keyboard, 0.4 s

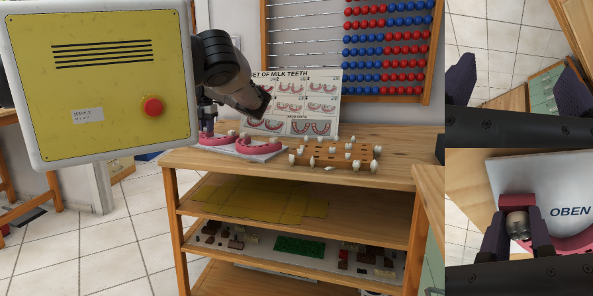R -91 361 1344, 0 100 0, 83 0 -56, 26. L -403 55 1046, 0 100 0, 93 0 36, 94. Base. Camera 1196, -2 32 95, 100 6 0

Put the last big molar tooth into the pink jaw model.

R> f1 z15
